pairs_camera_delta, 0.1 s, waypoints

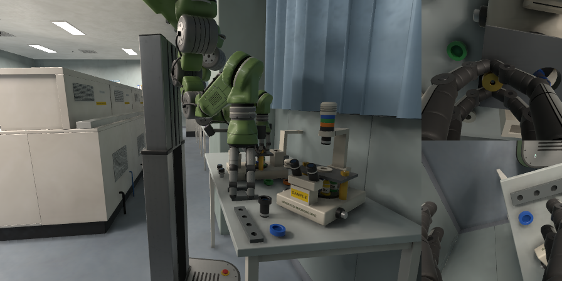R 76 97 537, 2 98 17, 14 -17 97, 126, tips 18 -74 147, 18 74 147, -18 74 147, -18 -74 147. L 255 50 1110, 1 99 17, -22 -16 96, 0, tips 19 3 146, 18 -7 147, -18 -5 145, -18 5 146. Base. Camera 1195, -2 -99 -17

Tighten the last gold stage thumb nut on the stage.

R: position x=+0 y=+0 z=+0 rotation rx=-0.1 ry=+0.0 rz=+0.0 | L: position x=+1 y=+0 z=+0 rotation rx=+0.8 ry=+55.1 rz=+9.5 thumb thumb_x=-1 thumb_y=-17 thumb_z=-9 index index_x=+0 index_y=+26 index_z=-15 middle middle_x=+0 middle_y=+22 middle_z=-12 ring ring_x=+0 ring_y=-23 ring_z=-13 | base forward=-1 left=+0 turn_left=+0.0
